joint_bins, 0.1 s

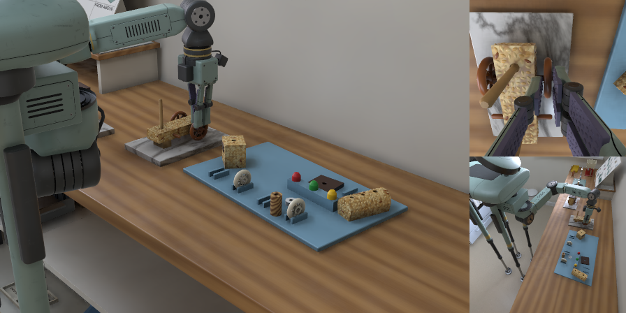R joints -78 102 79 97 77 99 -27, 673 242 75, 0 0 -100, 9 -100 0, 12. Torso joints 618. Base. Camera -169 -967 632, 56 72 -41, 79 -62 1

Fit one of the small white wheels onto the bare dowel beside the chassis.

128 130 126 126 126 130 128 26 128 128 128 128
